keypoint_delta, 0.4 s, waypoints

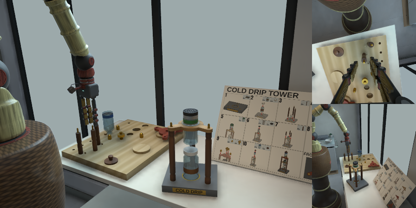R -316 422 1157, 0 100 0, -74 0 67, 42. Base. Camera 1403, -1 29 96, 100 4 0

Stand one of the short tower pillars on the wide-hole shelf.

R499555499501499501501499501 B500500500
